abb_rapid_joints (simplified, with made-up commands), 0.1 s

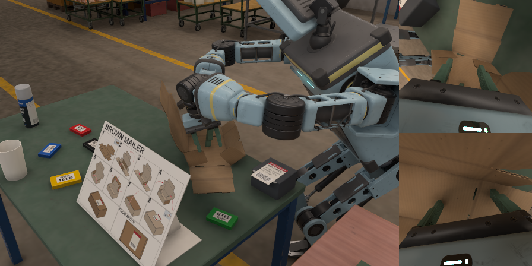R joints 121 21 -91 94 81 -84 52, 543 -55 15, 9 3 -100, 36 -93 0, 110. L joints 133 25 -97 81 -71 97 -39, 540 134 91, -26 2 -96, 96 -8 -26, 58. Torso joints 266. Base. Camera 712 1143 727, -12 -86 -50, -99 14 0
T_ROB_R: MoveAbsJ [120.6,21.4,-91.0,93.8,81.0,-84.2,52.1], v10, fine, tool0;
T_ROB_R: g_MoveTo 109.9;
T_ROB_L: MoveAbsJ [133.2,25.0,-97.3,81.1,-70.6,96.7,-38.9], v10, fine, tool0;
T_ROB_L: g_MoveTo 58.1;
Set_torso [265.9];
Set_base [0.0,0.0,0.0];

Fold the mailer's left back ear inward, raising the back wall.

T_ROB_R: MoveAbsJ [119.1,20.9,-92.1,92.6,80.0,-82.9,51.4], v100, fine, tool0;
T_ROB_R: g_MoveTo 110.0;
T_ROB_L: MoveAbsJ [130.3,24.1,-97.8,78.7,-70.4,97.1,-40.2], v150, fine, tool0;
T_ROB_L: g_MoveTo 59.4;
Set_torso [266.7];
Set_base [0.1,0.0,0.0];
